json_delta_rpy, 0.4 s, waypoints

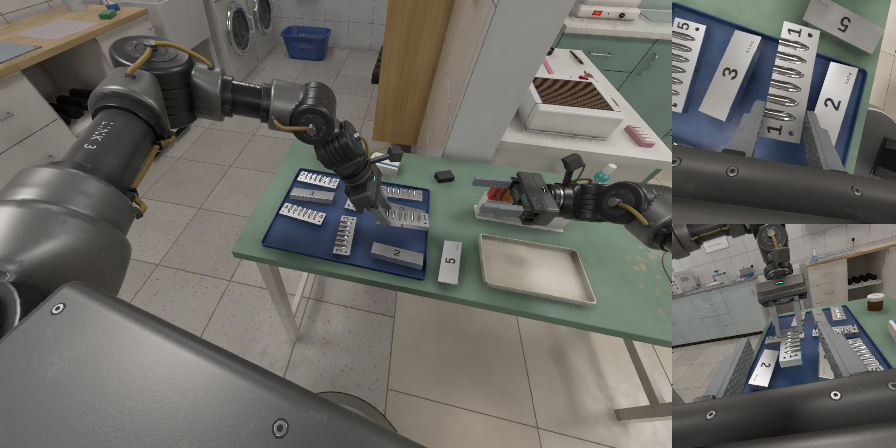R 615 -101 162, -26 97 0, 97 26 0, 68. L 560 82 81, 13 -53 -84, -97 -23 0, 40. Camera 121 28 566, 58 24 -78, 38 -93 0

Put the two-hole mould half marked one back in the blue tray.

{"right": {"position": {"x": -0.2, "y": 0.3, "z": 0.3}, "rotation": {"roll": 0.0, "pitch": -0.1, "yaw": -0.1}}, "left": {"position": {"x": -1.7, "y": -1.5, "z": -52.0}, "rotation": {"roll": -0.2, "pitch": -0.1, "yaw": 0.0}, "grip": 0.27}}
